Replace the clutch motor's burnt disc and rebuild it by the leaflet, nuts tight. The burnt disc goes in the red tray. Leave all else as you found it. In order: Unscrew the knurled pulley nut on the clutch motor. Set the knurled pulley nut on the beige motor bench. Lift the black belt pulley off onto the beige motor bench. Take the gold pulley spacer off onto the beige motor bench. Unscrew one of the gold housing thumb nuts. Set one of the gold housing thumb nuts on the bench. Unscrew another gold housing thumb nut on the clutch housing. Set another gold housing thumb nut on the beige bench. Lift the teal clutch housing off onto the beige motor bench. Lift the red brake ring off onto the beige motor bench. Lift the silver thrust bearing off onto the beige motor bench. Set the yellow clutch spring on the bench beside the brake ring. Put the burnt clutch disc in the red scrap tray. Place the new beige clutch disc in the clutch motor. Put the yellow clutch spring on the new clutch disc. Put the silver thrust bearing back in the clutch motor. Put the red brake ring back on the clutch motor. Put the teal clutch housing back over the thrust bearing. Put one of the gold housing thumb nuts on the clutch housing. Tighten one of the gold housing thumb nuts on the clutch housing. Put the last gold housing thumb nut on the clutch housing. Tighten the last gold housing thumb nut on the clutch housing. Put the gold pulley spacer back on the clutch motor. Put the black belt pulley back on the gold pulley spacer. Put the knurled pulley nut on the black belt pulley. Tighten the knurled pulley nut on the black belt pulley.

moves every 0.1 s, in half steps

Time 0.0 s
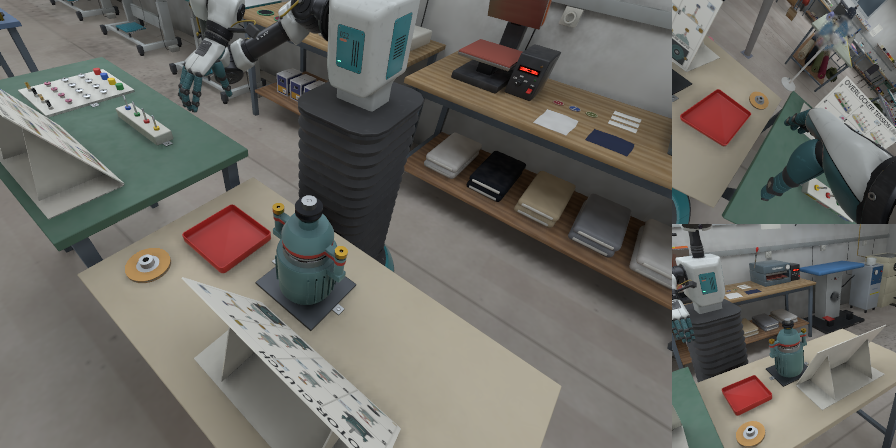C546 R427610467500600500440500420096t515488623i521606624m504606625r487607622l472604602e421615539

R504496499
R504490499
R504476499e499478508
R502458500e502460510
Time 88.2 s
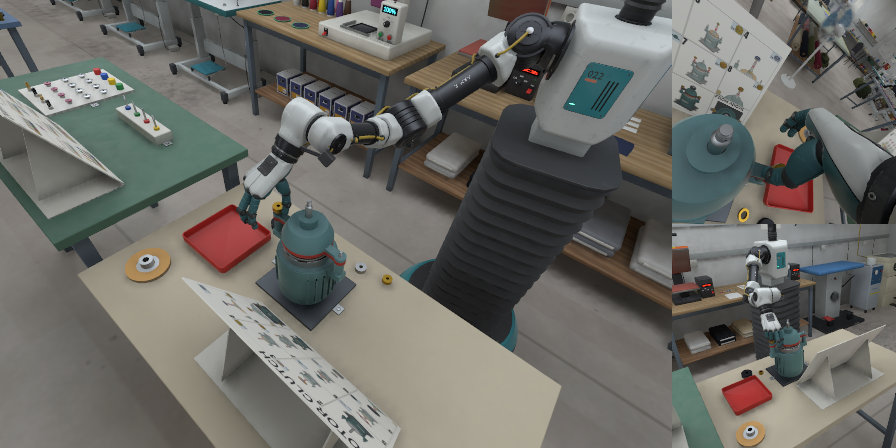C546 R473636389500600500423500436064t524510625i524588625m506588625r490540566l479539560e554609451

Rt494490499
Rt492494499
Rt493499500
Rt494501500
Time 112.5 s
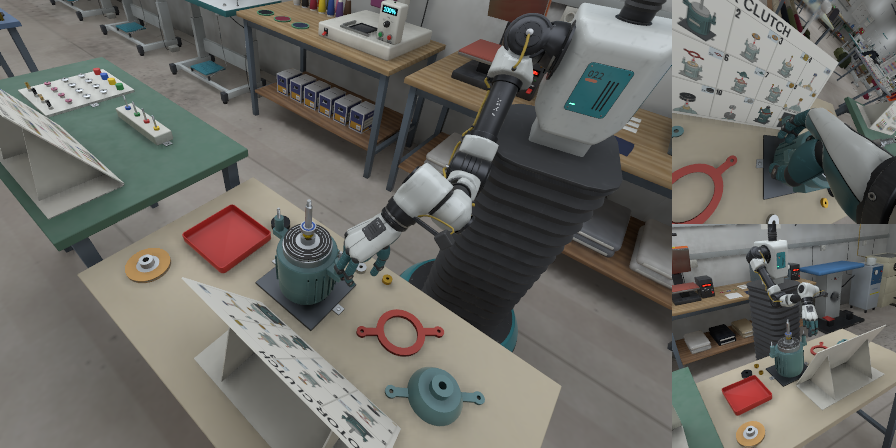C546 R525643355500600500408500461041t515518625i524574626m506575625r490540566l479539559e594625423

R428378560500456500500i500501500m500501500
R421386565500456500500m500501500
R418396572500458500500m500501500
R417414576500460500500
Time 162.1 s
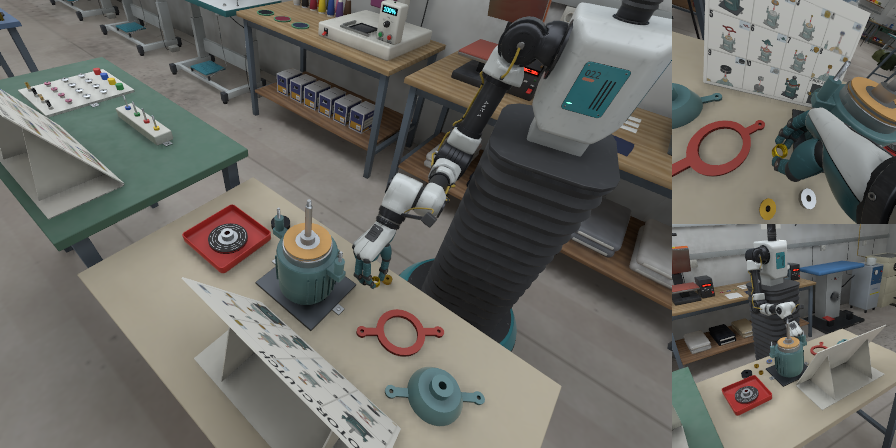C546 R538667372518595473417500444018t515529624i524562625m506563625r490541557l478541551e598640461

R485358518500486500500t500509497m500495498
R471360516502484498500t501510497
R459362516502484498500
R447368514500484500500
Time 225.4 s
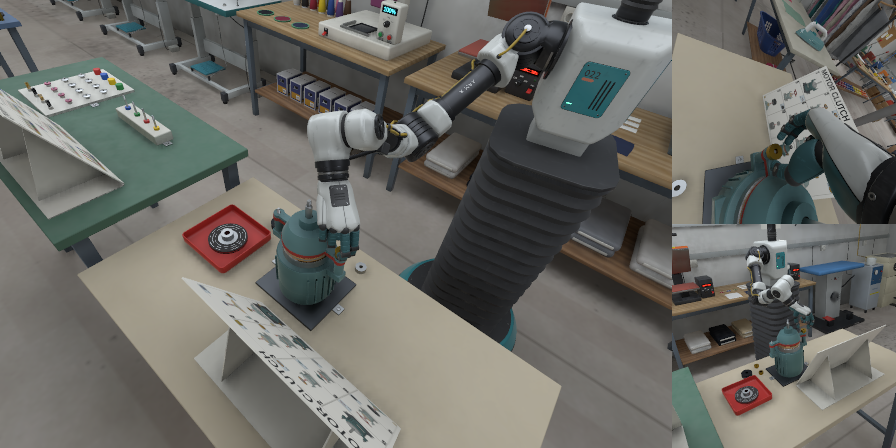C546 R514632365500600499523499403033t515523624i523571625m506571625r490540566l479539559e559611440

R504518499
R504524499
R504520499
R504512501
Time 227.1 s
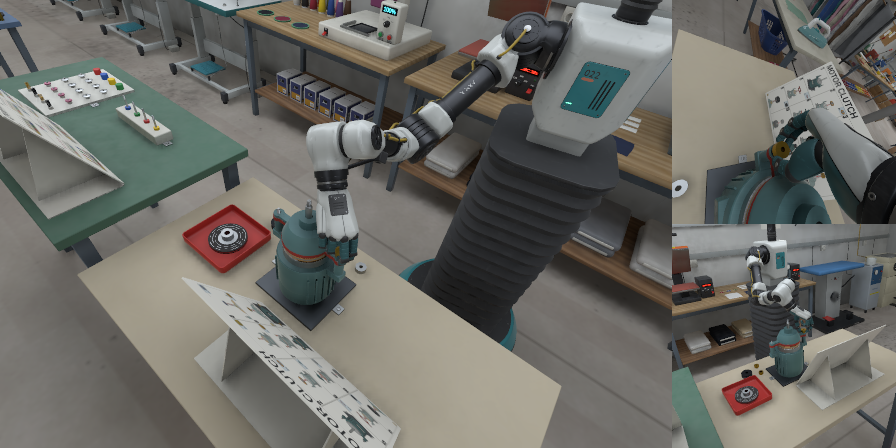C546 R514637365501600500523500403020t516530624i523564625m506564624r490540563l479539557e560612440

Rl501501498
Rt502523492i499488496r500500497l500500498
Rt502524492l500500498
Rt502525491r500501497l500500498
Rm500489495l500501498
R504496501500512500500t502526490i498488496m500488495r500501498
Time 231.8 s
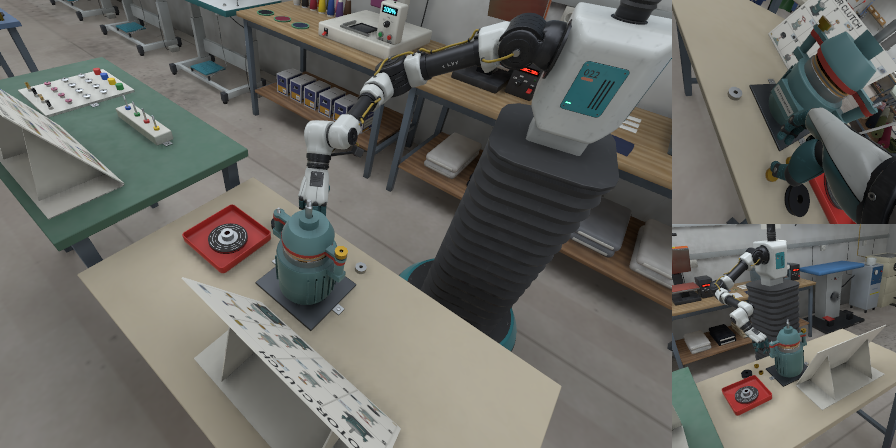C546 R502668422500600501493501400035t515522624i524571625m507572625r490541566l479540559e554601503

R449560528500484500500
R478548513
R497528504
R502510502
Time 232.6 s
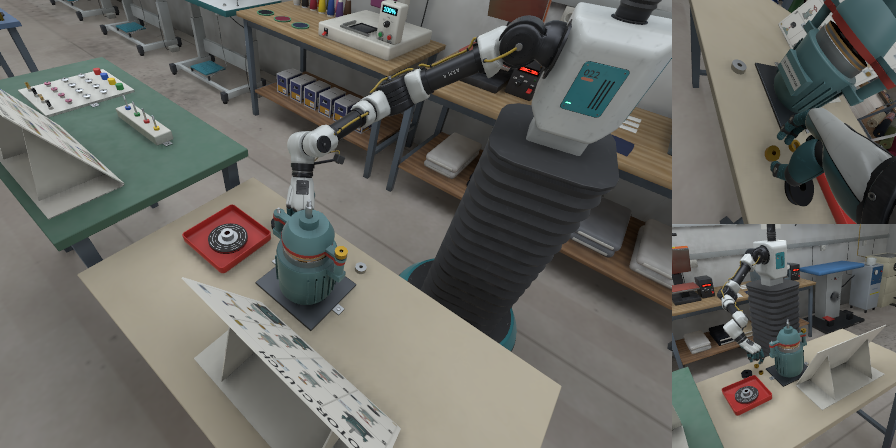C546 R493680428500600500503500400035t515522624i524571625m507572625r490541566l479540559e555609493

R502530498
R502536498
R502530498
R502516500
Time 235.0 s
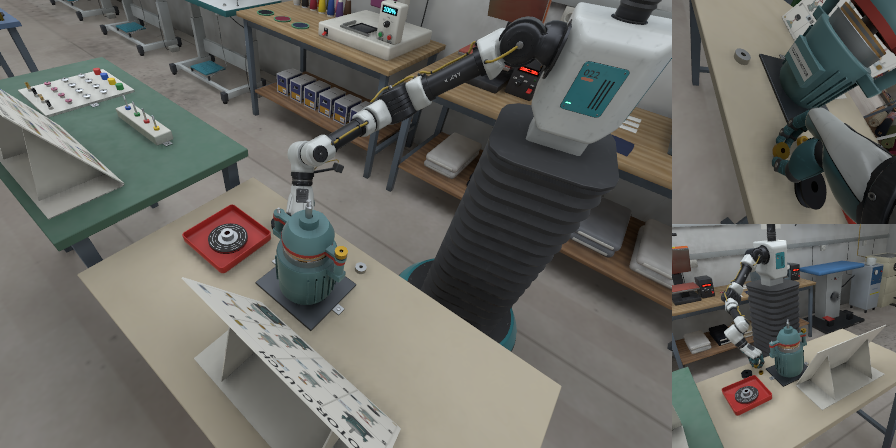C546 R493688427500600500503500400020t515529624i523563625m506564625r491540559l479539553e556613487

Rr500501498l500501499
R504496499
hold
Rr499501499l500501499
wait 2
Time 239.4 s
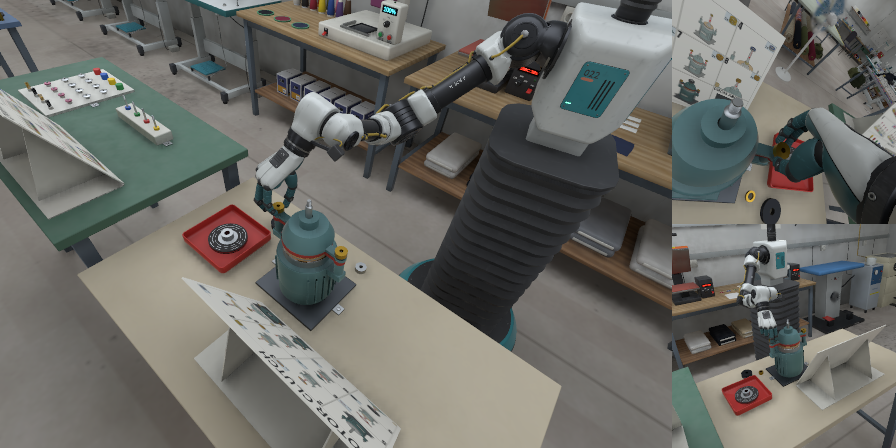C546 R478636395501600500413500450019t514530624i524562625m506564625r490543556l478542551e555614459

R504496501502616500500
R504496501502614500500
R504496503502582500500
R506494503502542500500
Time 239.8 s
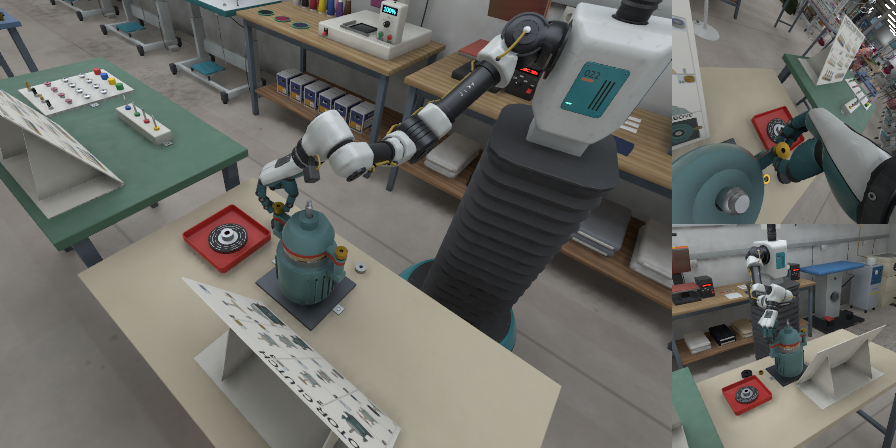C546 R478636395500600499401500516019t514530624i524562625m506564625r490543556l478542551e561614441

hold
hold
R504496503t500516495i499493498m500490496
Rt500507498i500497499m500496498
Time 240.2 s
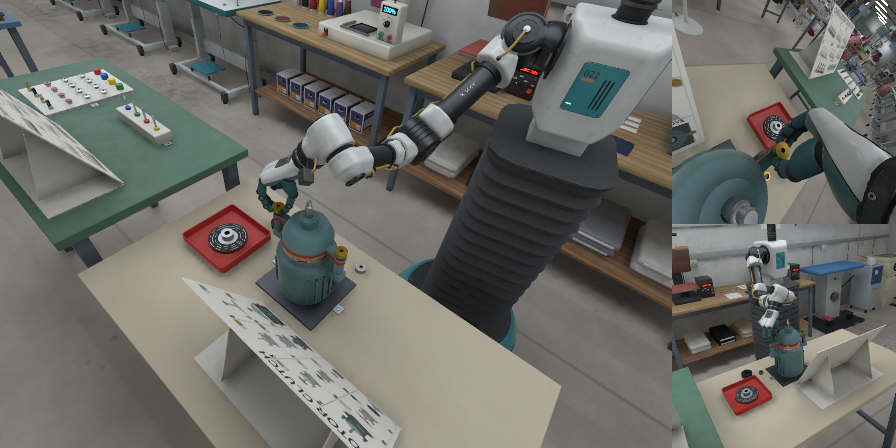C546 R478636395500600500402500521019t515530624i524563625m506564625r490543556l478542551e562613440

Rt500499500i500501500m500501500
R502496500t500497500i500503500m500503500
Rt500495500i500504500m500504500
R502496500500494500500t500486500i500515500m500514500r500499504l500499503
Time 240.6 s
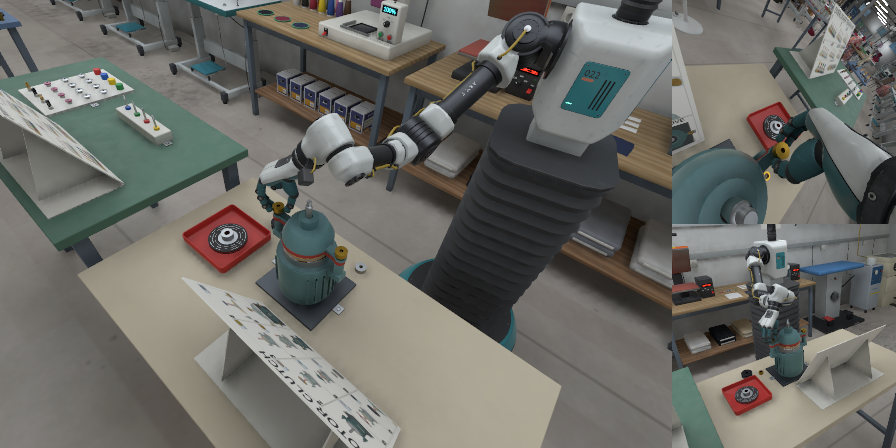C546 R478636395500600500402500521027t515525624i524567625m506568625r490543556l478542551e562613439

R504496501500466500500t500478500i499523500m500521500
R504496503500436500500t500482500i499519500r500498507l501498506
R502494502500414500500l500499503
R502494502500406500500r500500504
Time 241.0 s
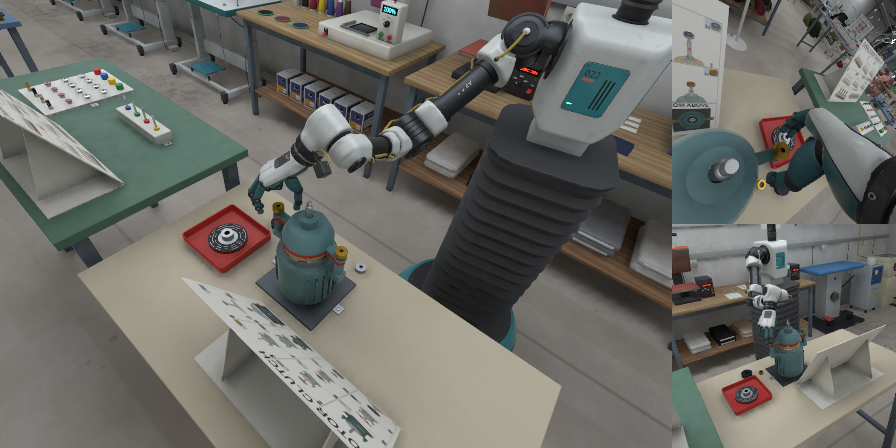C546 R478636396500600501402501481067t515506624i523588625m506588625r490540563l478540556e560615448

R502494500500404500500r500500502l500500502
R502496500500410500500r500500502
R497494493498440502500
R490494488r500500502l501500502
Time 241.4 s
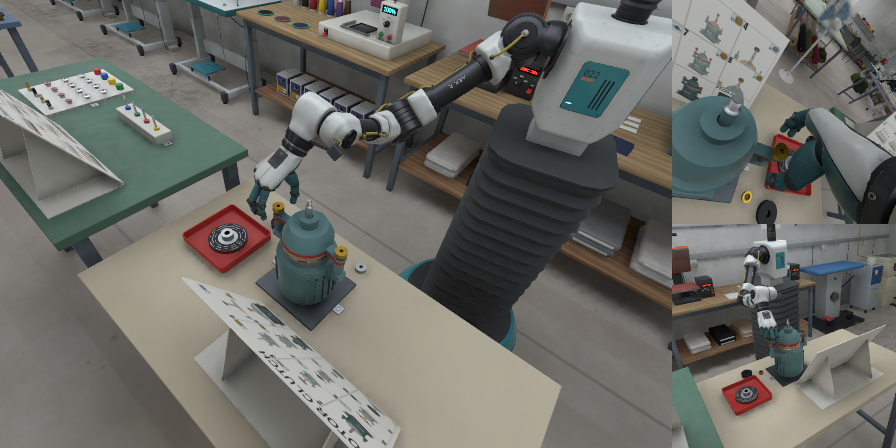C546 R478636395500600501421501439068t515505624i523588625m506588625r490541565l478540558e554612460

R484494483498492500500
R484494483
hold
hold
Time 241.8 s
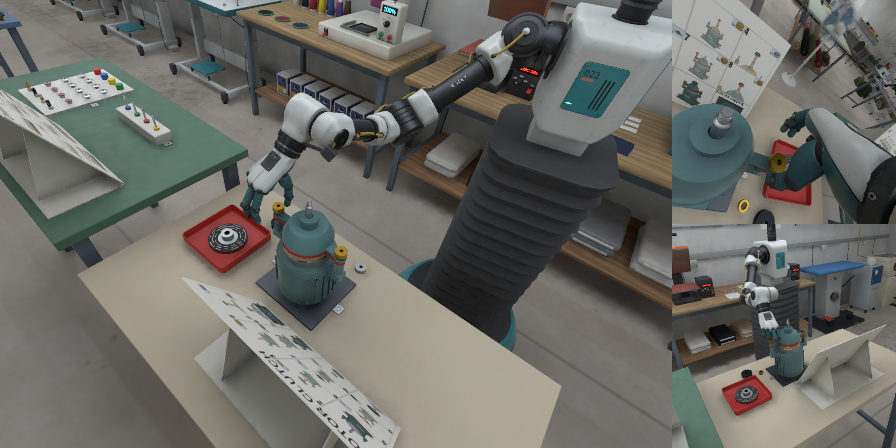C546 R475636392500600501423501436068t515505624i523588625m506588625r490541566l479540559e553610456

R502494502
hold
hold
hold
R499498484
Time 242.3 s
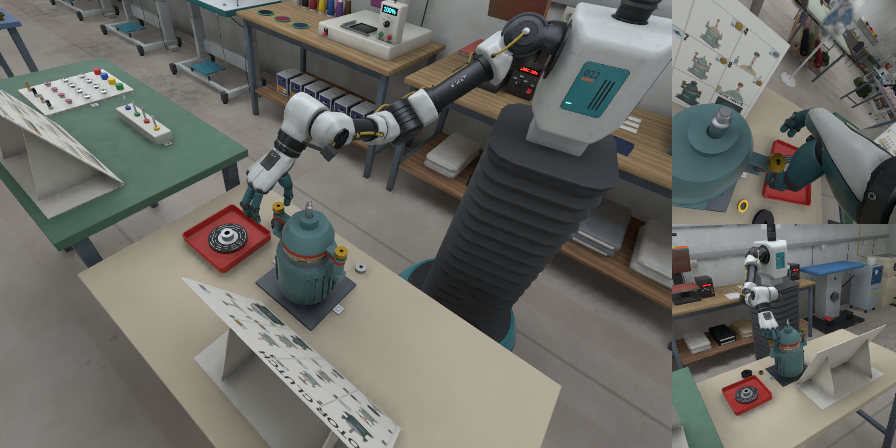C546 R475635392500600500423500436068t515505624i523588625m506588625r490541566l479540559e553610456

R493498469
R488496460
R483494465
R473494478t500508501
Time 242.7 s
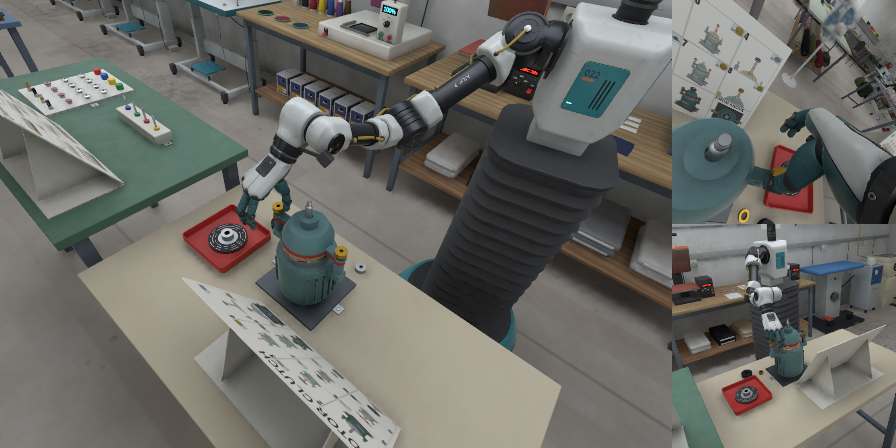C546 R473636387501600500423501436075t517499624i523588625m506588625r490541566l479540559e554608447

R467496493t498509501
R470496510t496510501
R478496523500500502500t493507500
R491496533t492503499
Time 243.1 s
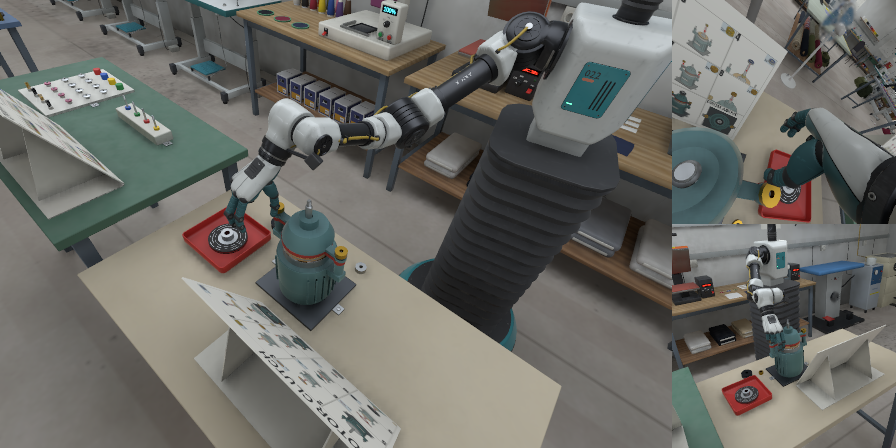C546 R467636386500600500423500436063t518510625i523588625m506588625r490541566l479540559e552603443

R504496537t494499499
R520496529t496496499
R531498523t497492500
R537498510t500489500
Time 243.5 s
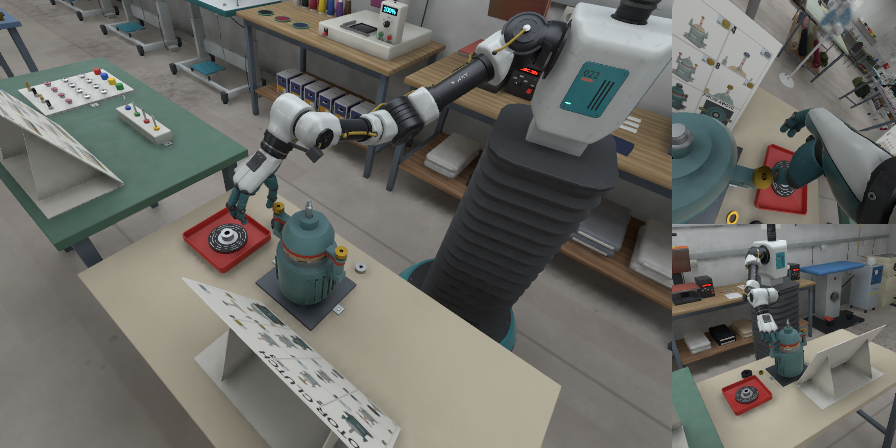C546 R468635391499600500423500436057t509516624i523588625m506588625r490541566l479540559e552606450

R539500498t504486500
R531498483t507487500
R519498471t511491501
R503496466t511497501
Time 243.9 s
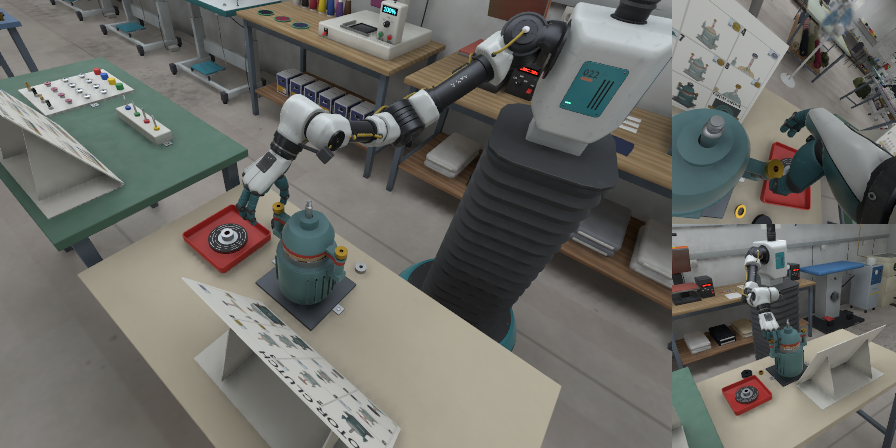C546 R473636390500600500423500436075t509499623i523588625m506588625r490541566l479540559e553609451

R489496466t511502501
R477496476t507506501
R469496489t502508501
R472496508t499508500
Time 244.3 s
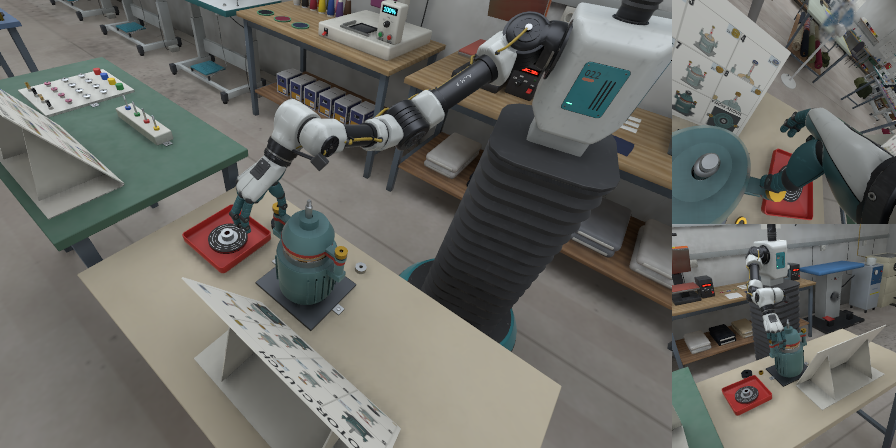C546 R470636385500600500423500436073t522500624i523588625m506588625r490541566l479540559e553605444

R479496521t496507500
R491496531t492506500
R502496537t490502500
R519498533t488498500
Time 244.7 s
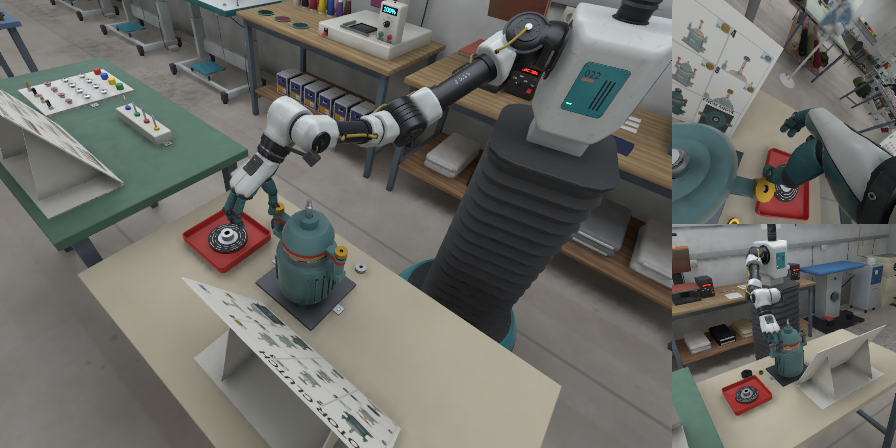C546 R467635388500600500423500437059t522515624i523588625m506588625r490541566l479540559e551604446

R530500527t489492500
R538502514t492486500
R540502500t498482500
R533500483t503482499
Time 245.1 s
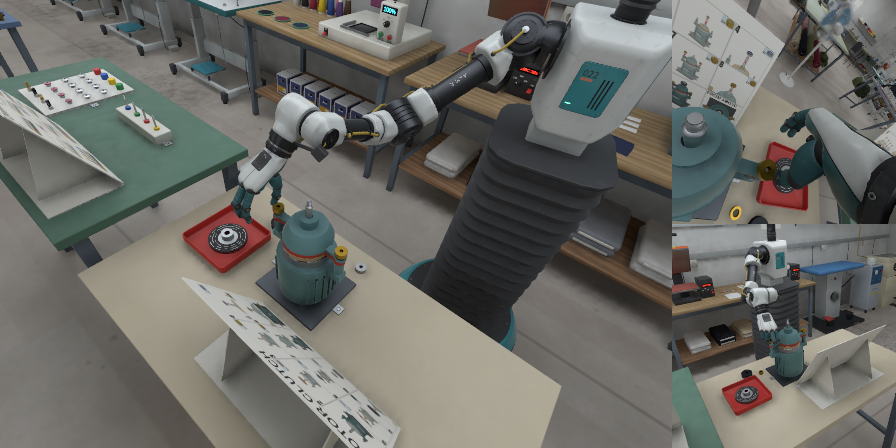C546 R471636392499600500423500436064t505510624i523588625m506588625r490541566l479540559e552608453

R521498471t508487500
R506496464t510494500
R491496468t511500501
R477496476t509505501
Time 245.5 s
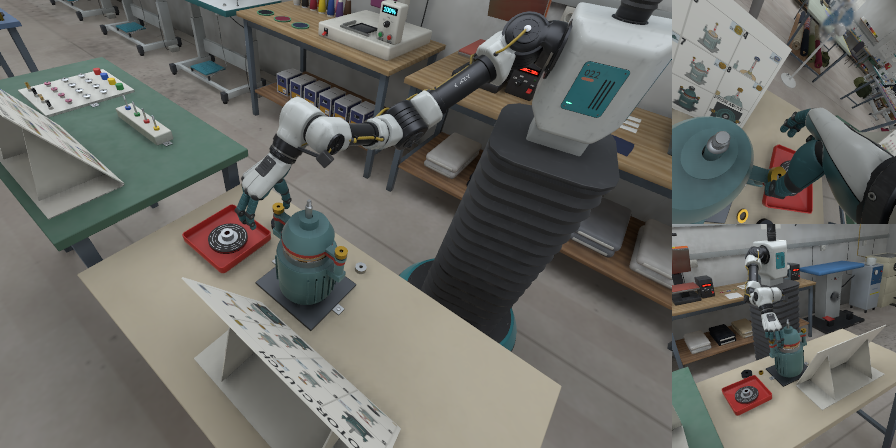C546 R473636387500600500423500436080t515493623i523588625m506588625r490541566l479540559e554608447

R469496489t504509501
R471496506t499510501
R479496521t495510500
R491496533t492509500
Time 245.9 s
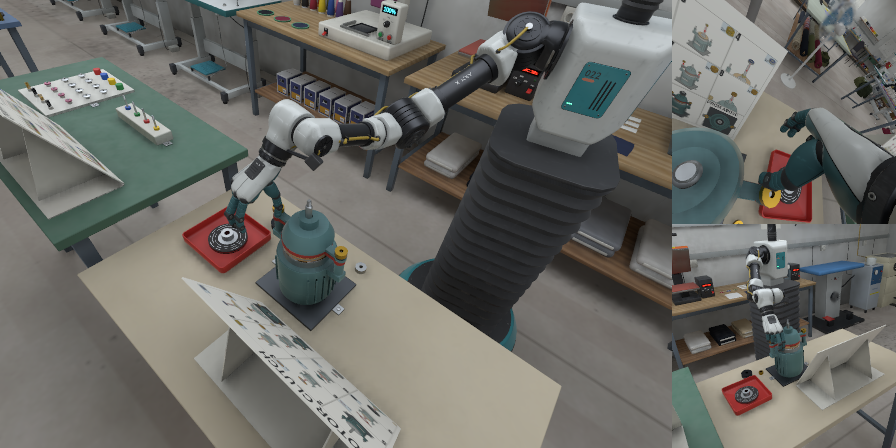C546 R468636385501600500423500436072t525501624i523588625m506588625r490541566l479540559e552603443

R502496539t490505500
R519498533t488499500
R530500527t489493500
R538502514t491487500
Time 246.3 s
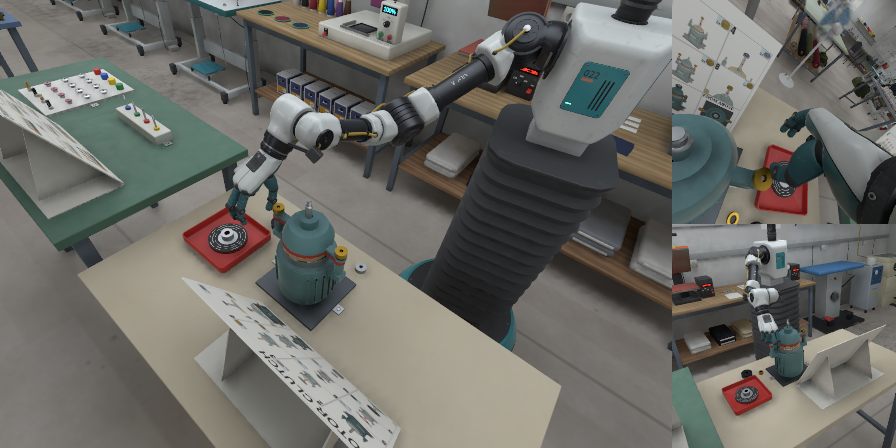C546 R467635390499600500423499437054t515520624i523588625m506588625r490541566l479540559e552606450

R539500498t497482500
R533500483t502482500
R523498471t507487500
R514498476t510493501
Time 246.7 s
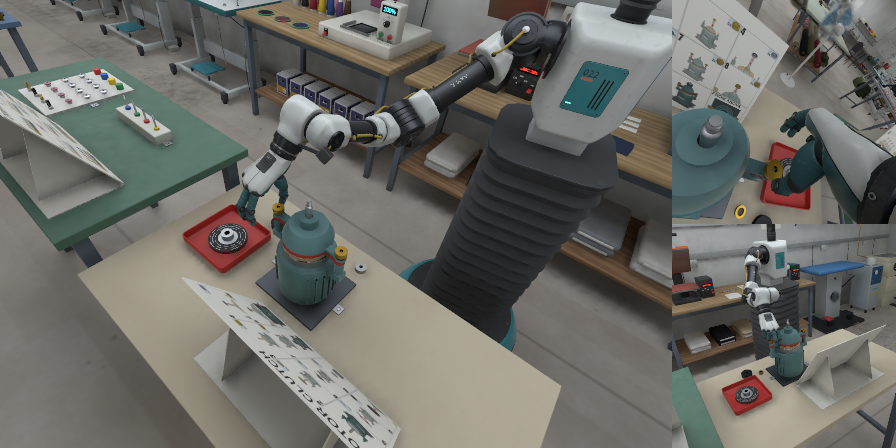C546 R473636390500600500423500436074t505499623i523588625m506588625r490541566l479540559e553609451

Rt512499501
R503496494t510504501
Rt506506501
Rt501507501
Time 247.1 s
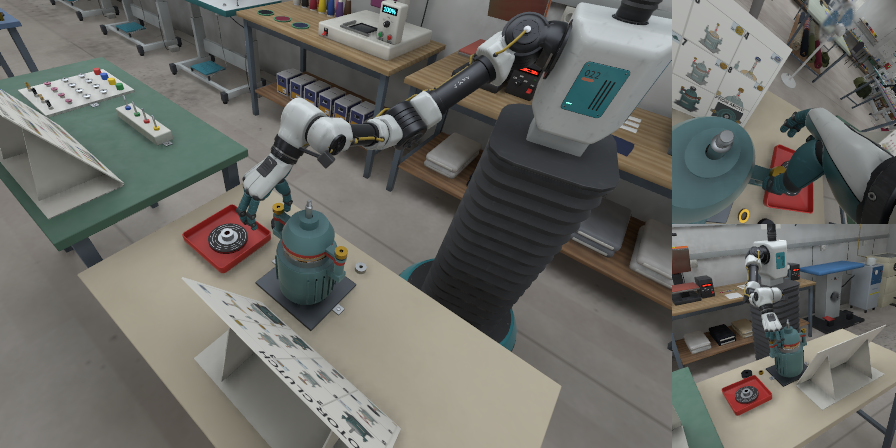C546 R473636388500600500423500436075t518499624i523588625m506588625r490541566l479540559e554609450

R502496500t499507501
R499496496t498507500
R495496491t497507500
R493496491t496508500
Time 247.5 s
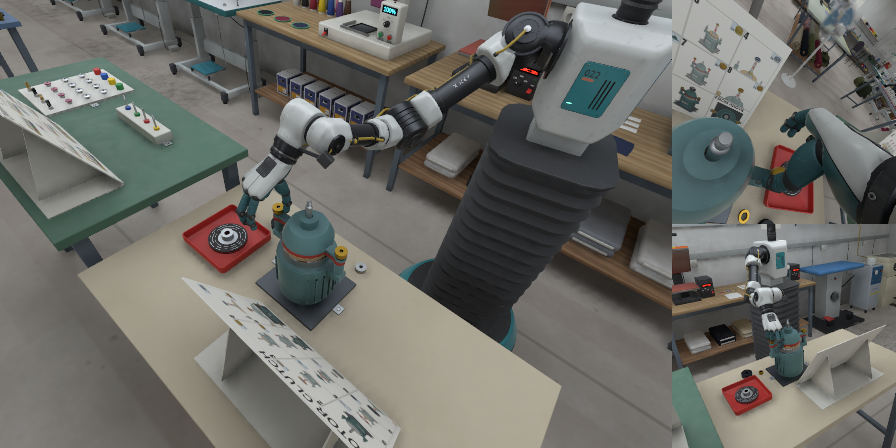C546 R473636388500600500423500436073t518500624i523588625m506588625r490541566l479540559e554608448

R489496490t496509500
R489496494t495510500
R488496496t494510500
R488494500t493508500
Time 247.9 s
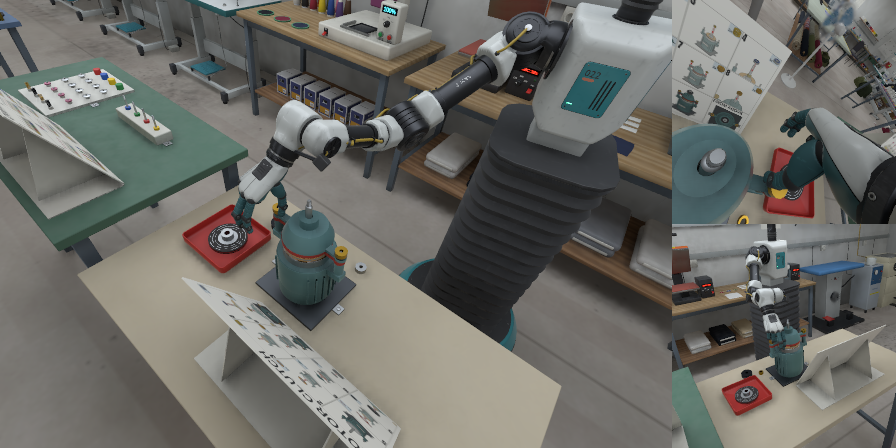C546 R471636385500600500423500436068t519505624i523588625m506588625r490541566l479540559e554607445

R488494502t492505500
R487494506
R487494508t491501500
R488494512t490500500
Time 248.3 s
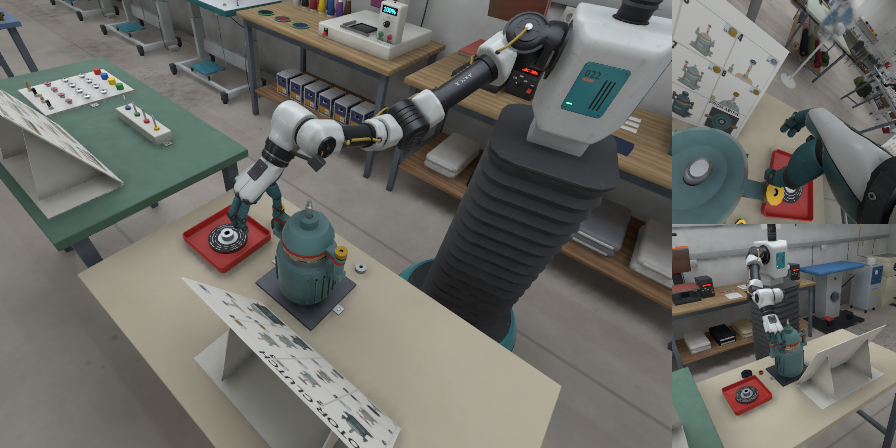C546 R469636385500600500423500437064t519509625i523588625m506588625r490541566l479540559e553605444

R487494516t489500499
R491496519t488499499
R498496516t494495499
R504496515t499494500
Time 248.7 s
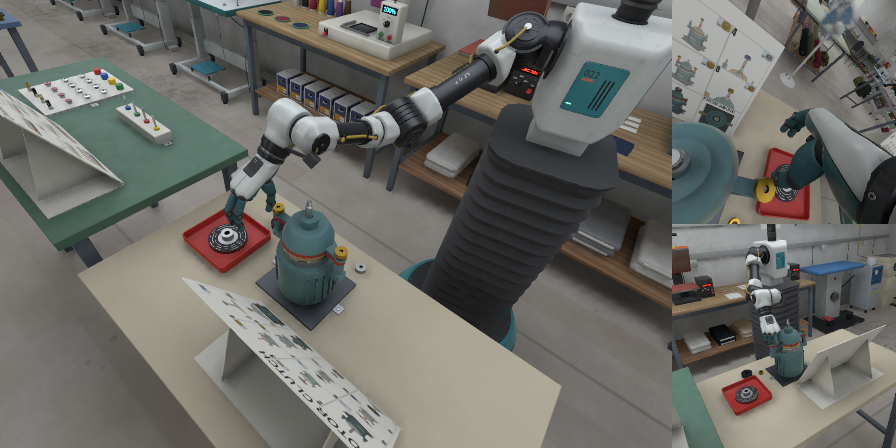C546 R467636388500600500423500436063t508510624i523588625m506588625r490541566l479540559e552604445

R506494513t503495500
R508496513t505495500
R510498514t506493500
R514498514t506491500
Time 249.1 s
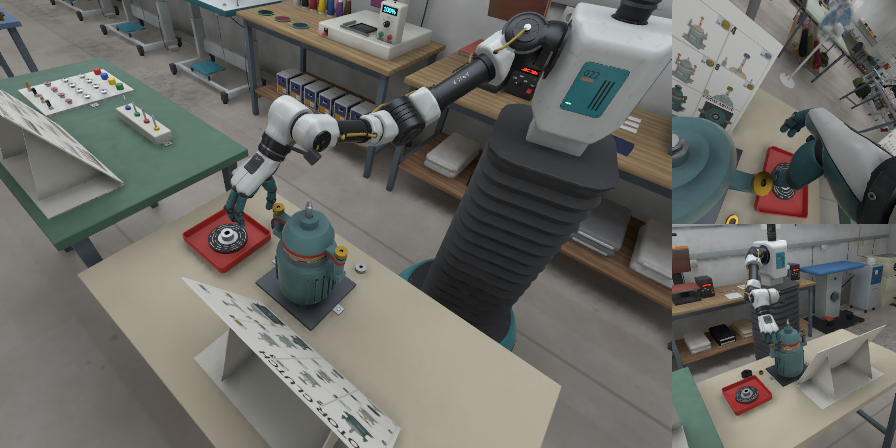C546 R467636389499600500423500436061t510512624i523588625m506588625r490541566l479540559e551605448

R516498513t506489500
R521498511t506486500
R504496499500500500500t506482500
Rt507478499
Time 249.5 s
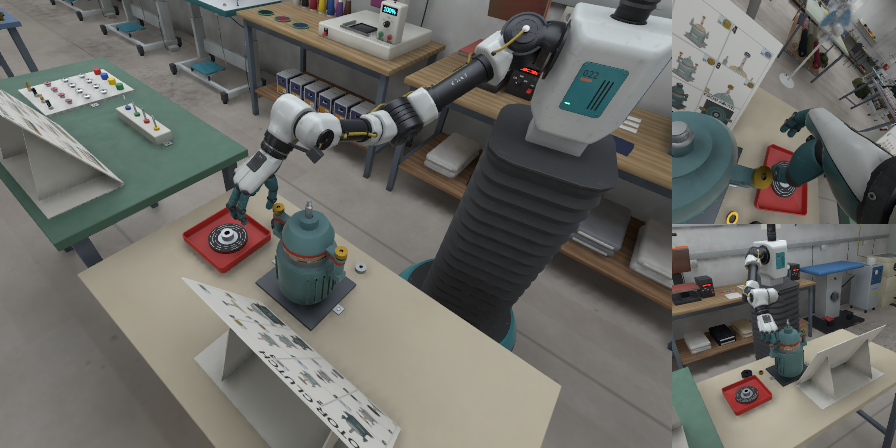C546 R468636391499600500423499436055t512518624i523588625m506588625r490541566l479540559e552606450

R503498496t507476498
Rt507478498
Rt507477498
Rt508477497
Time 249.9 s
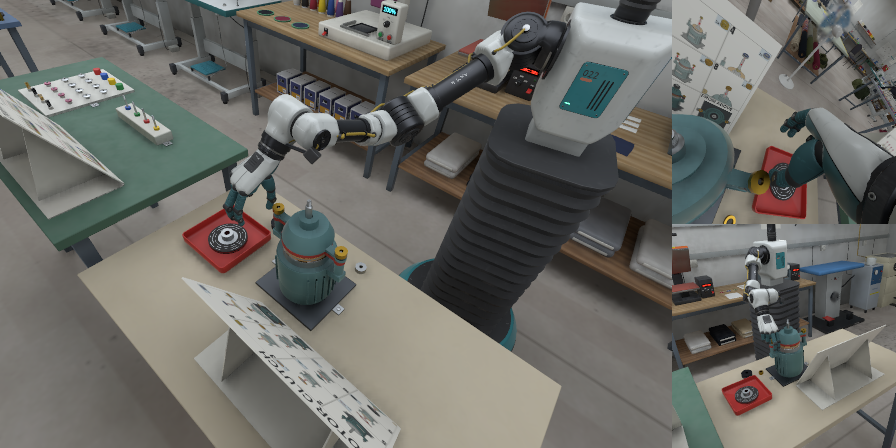C546 R466636390499600500423499436062t513511625i523588625m506588625r490541566l479540559e551605449

R506500499t508476497
R496500487t509476496
R491496480t504495500i500491500m501491500
R497480483500502498500t502504500i500488500m501488500
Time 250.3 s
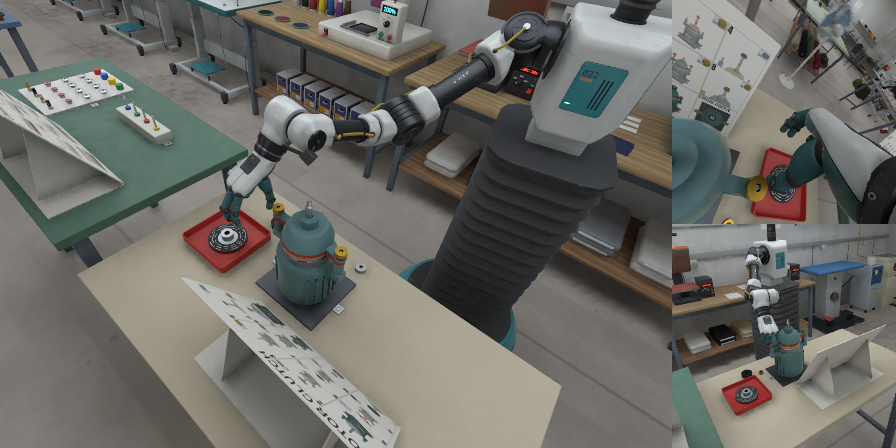C546 R464636388499600500423499436071t514501624i523586625m506586625r490541566l479540559e551603445

R507468493500498498500t502510500i500488500m500488500
R519472507500488500500t500510500m500495500
R527488518500476500500t499509500i500495500m500495500
R531498523500470500500t499511500i500496500m500496500
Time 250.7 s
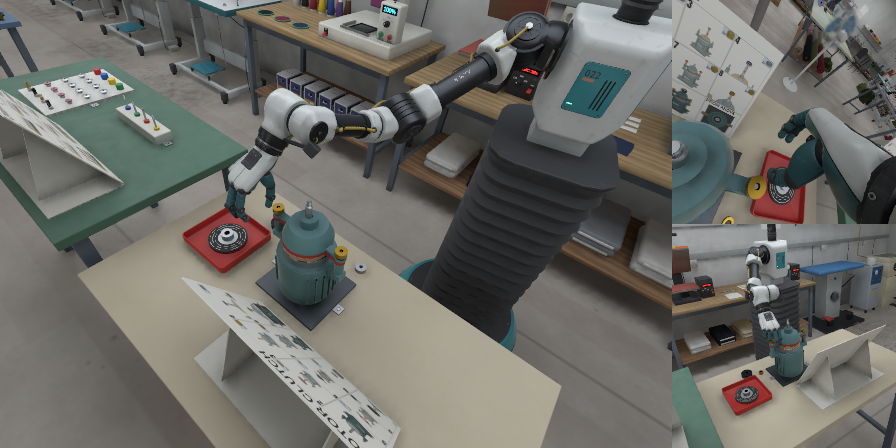C546 R467632388500600500428500431047t515513624i523574625m506575625r490541566l479540559e550602446

R527496520500468500500t500501500i500498500m500498500
R528496516500468500500t500506499i500495499m500495499r500500498l500500499
R528494514500470500500t500501500i500499500m500499500r500499500l500499500
R528494516500470500500t500509499i500497499m500497499r500500499l500500499
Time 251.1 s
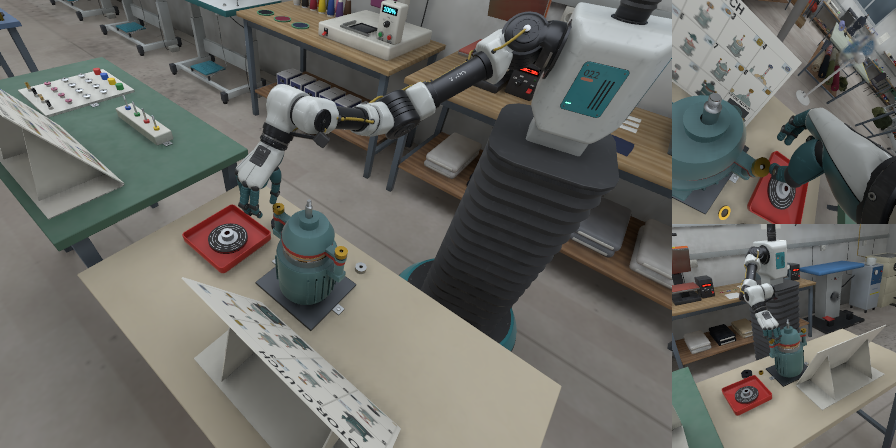C546 R471632392499600500443500418036t515519624i523570625m506570625r490540565l479539559e549604454

R526496518500470500500t500501500i500502500m500501500r500500501l500500501
R526496518500470500500t500504500i500499500m500499500r499500500
R526496516500472498500t500499501i500502501m500502501r500500501
R528494516500476498500
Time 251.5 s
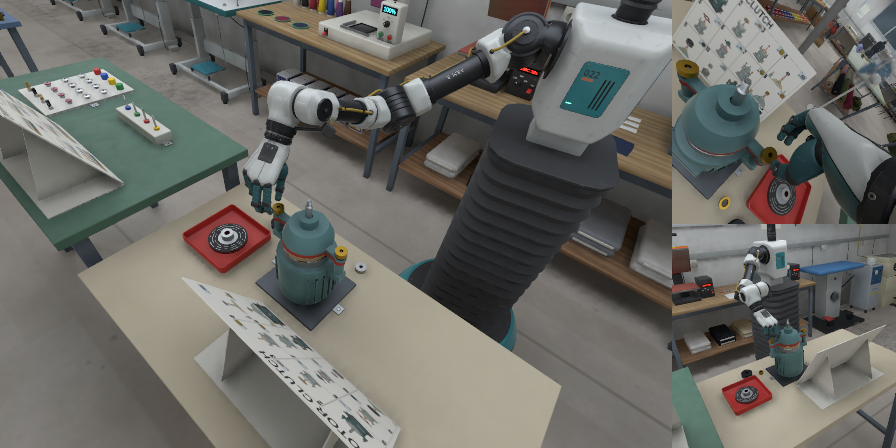C546 R476632395499600500460500408032t515523624i523570625m506570625r490540566l479539560e548604461

R524494514500480500500t500499500
R517496511
hold
hold
